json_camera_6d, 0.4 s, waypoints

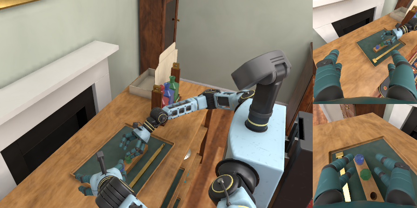R -137 216 1110, -67 73 -11, -61 -46 64, 47, tips 19 -32 131, 19 32 131, -19 31 131, -19 -31 131. L -165 217 730, -35 5 94, 90 -24 35, 112, tips 19 66 131, 19 -66 131, -19 -66 131, -19 66 131. Base. Camera 937, 2 -82 -58
{"right": {"position": [-0.137, 0.216, 1.110], "rotation": [-0.414, -0.502, -0.759, -0.611, -0.465, 0.641], "gripper": 0.047, "thumb": [0.019, -0.032, 0.131], "index": [0.019, 0.032, 0.131], "middle": [-0.019, 0.031, 0.131], "ring": [-0.019, -0.031, 0.131]}, "left": {"position": [-0.165, 0.217, 0.730], "rotation": [-0.245, -0.969, -0.037, 0.904, -0.242, 0.352], "gripper": 0.112, "thumb": [0.019, 0.066, 0.131], "index": [0.019, -0.066, 0.131], "middle": [-0.019, -0.066, 0.131], "ring": [-0.019, 0.066, 0.131]}, "base": [0.000, 0.000, 0.000]}

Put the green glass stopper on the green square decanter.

{"right": {"position": [-0.137, 0.222, 1.117], "rotation": [-0.418, -0.504, -0.756, -0.596, -0.476, 0.646], "gripper": 0.041, "thumb": [0.019, -0.028, 0.130], "index": [0.019, 0.026, 0.130], "middle": [-0.019, 0.026, 0.130], "ring": [-0.019, -0.026, 0.130]}, "left": {"position": [-0.165, 0.216, 0.731], "rotation": [-0.244, -0.969, -0.036, 0.905, -0.241, 0.350], "gripper": 0.112, "thumb": [0.019, 0.066, 0.131], "index": [0.019, -0.066, 0.131], "middle": [-0.019, -0.066, 0.131], "ring": [-0.019, 0.066, 0.131]}, "base": [0.000, 0.000, -0.001]}
